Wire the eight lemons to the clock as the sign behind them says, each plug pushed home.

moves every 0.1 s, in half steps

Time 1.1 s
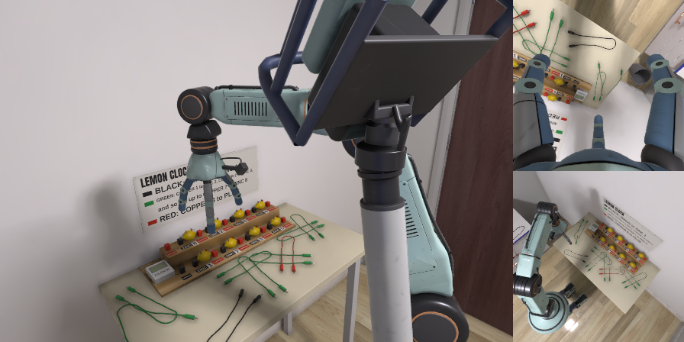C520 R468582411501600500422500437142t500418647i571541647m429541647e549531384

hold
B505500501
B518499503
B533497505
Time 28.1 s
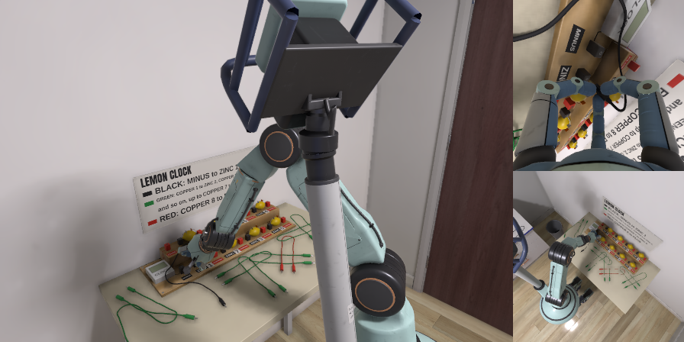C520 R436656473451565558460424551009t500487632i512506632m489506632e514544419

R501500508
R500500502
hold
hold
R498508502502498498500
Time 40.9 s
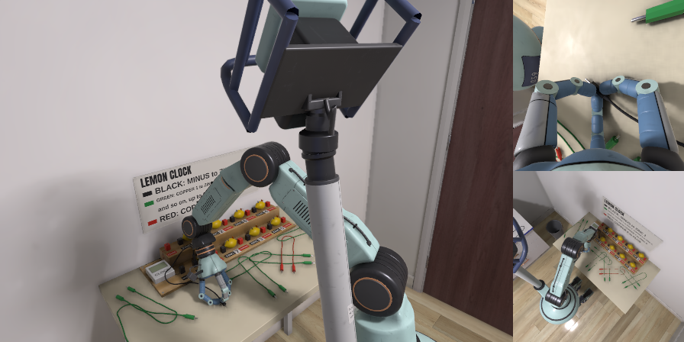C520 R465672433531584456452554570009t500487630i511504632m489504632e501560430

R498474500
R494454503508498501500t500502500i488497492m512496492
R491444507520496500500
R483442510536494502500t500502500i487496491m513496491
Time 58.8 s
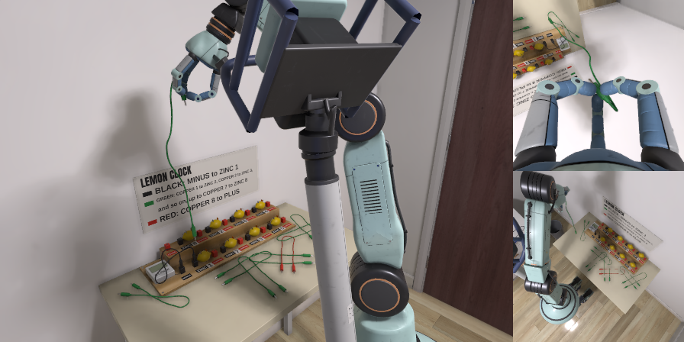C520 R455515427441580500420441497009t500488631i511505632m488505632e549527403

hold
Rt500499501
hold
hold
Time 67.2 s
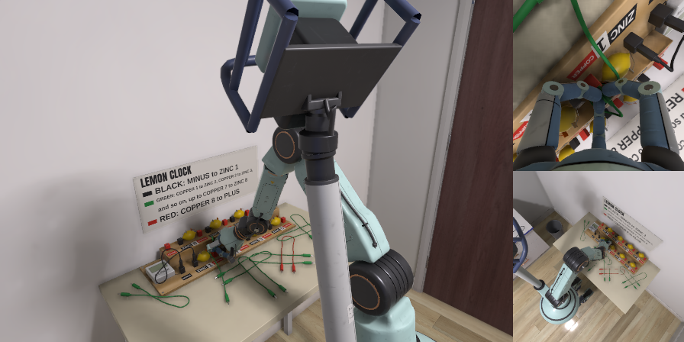C520 R452664490432566531439425526007t500495625i511509632m487509632e523547436

R500484500t500488504i508504500m493504500
Rt500487506m494503501
Rt500489506i505501501m497501501
hold
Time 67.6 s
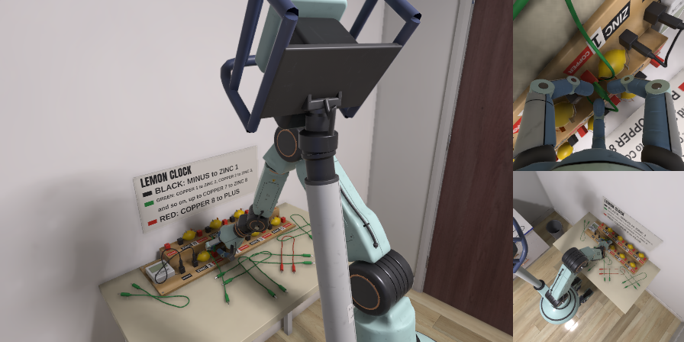C520 R452662490432566531439425526026t500482630i519512632m481512632e524546435

R502498500t500497502
R511486495t500498501
R523470489
R536456480
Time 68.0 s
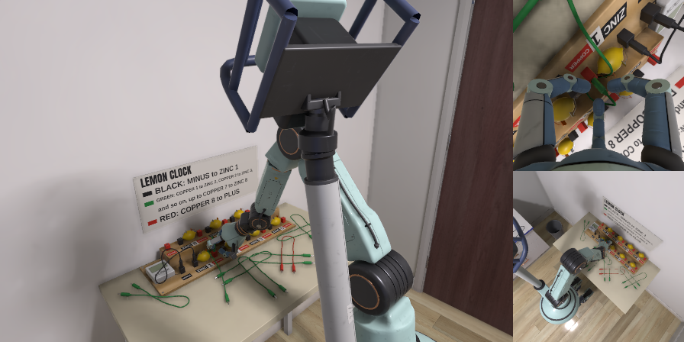C520 R455658489432566531439425525028t500478632i519511633m481511633e526544433

R543450473496502502500
R542452463479508510500
R539460455462514519500
R529476452450516520500
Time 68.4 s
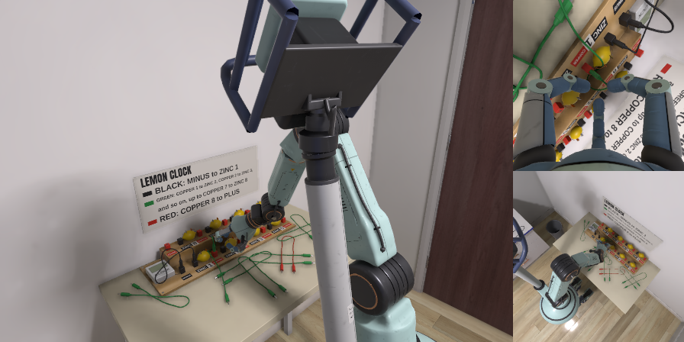C520 R464648481429565526446425540028t500478632i519511633m481511633e536536424

R521488451442514517500
R513496454439512511500
R509502457436510503500
R503506457435508497500
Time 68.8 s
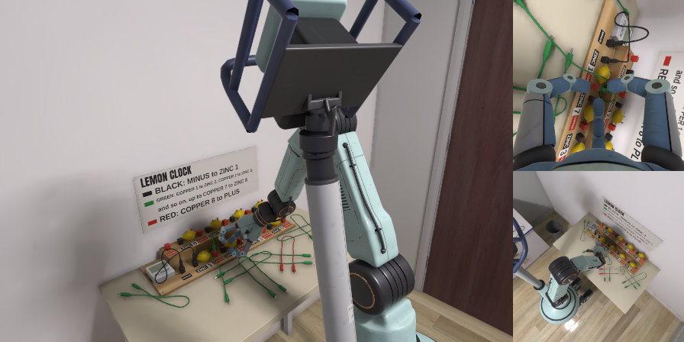C520 R467647471425565507457443570028t500478632i519511633m481511633e538535424

R499508460435506491500
R496508462436504483500
R494510462439504475500
R489512461446502468500
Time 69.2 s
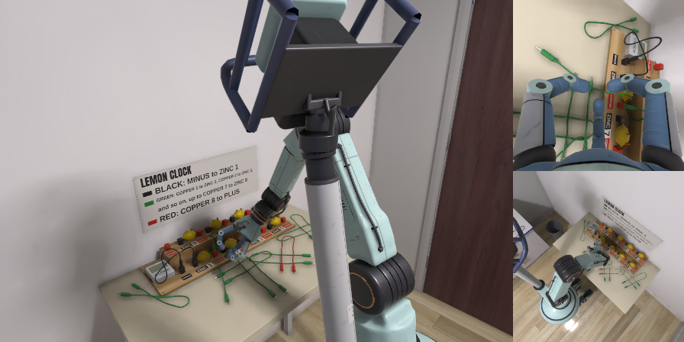C520 R467648461433570475457492590028t500478632i519511633m481511633e536538428

R487514459449500460500
R485516461456500453500
R481516462464498446500
R479516458473498441500
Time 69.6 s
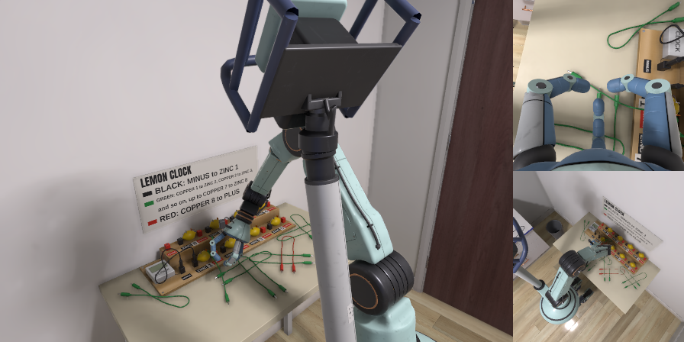C520 R465651453455576453461531587028t500478632i519511633m481511633e528543433

R479518456483498438500
R479518456493498440500
R481518458500498448500
R484516464503498459500
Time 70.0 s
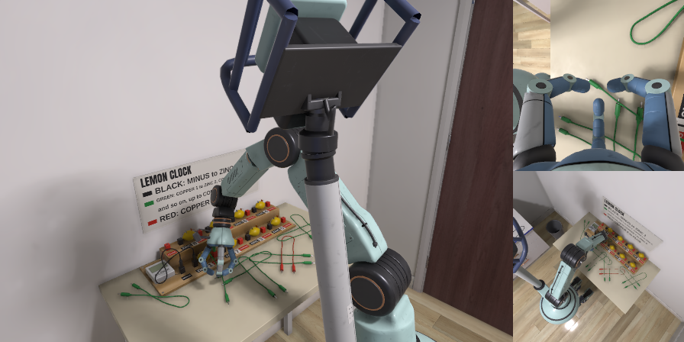C520 R462656442495583445481554582028t500478632i519511633m481511633e516549433

R486512469504498469500
R492506481504498483500
hold
R500500500
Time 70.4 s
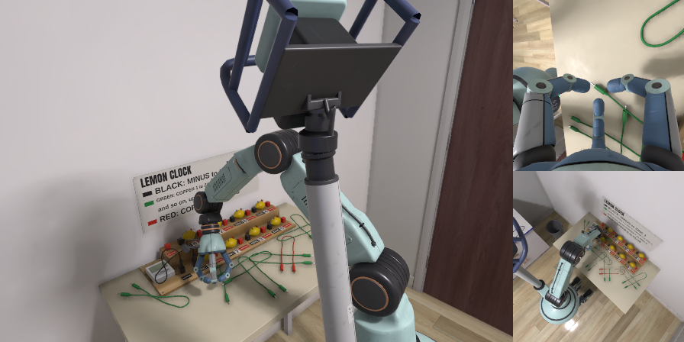C520 R460657438508584447487554584028t500478632i519511633m481511633e511552431

hold
R502502500
R510512499500498500500
R520522500498494498500
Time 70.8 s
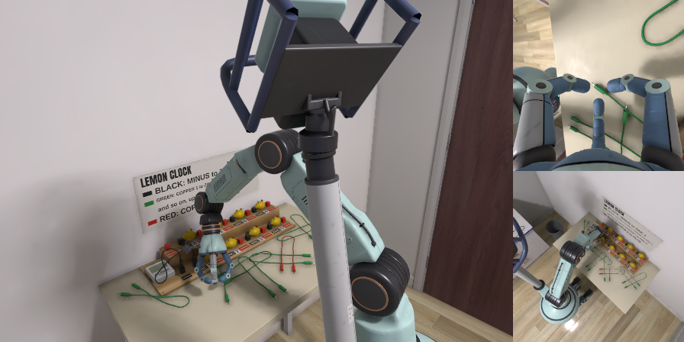C520 R461658438508584447487554583028t500478632i519511633m481511633e511552431

R528532499500488500500
R530538497500484502500
R526538495500484500500
R520538496500488498500
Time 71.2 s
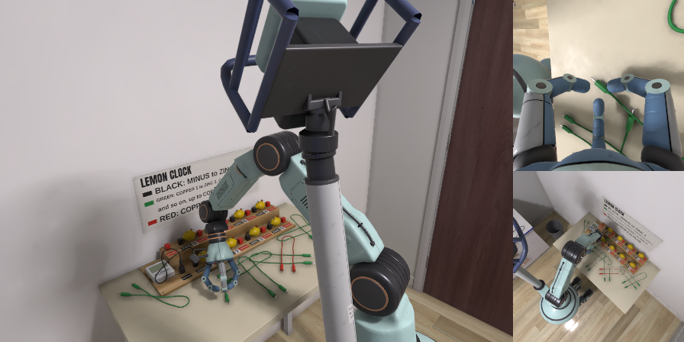C520 R467666437514584448478554581028t500478632i519511633m481511633e510554433

R512532497
R506526495
R502520498
R500514498
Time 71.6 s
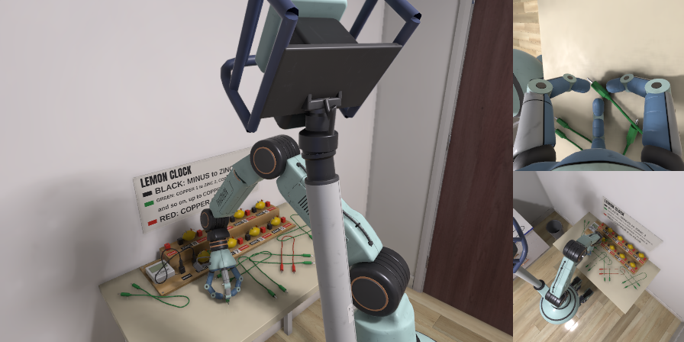C520 R469672437515584448477554581027t500478632i519510632m481510632e508557434

R500512498
hold
Ri500503502m500503502
Ri500504502m500504502
Rt500505501i496501502m504501502
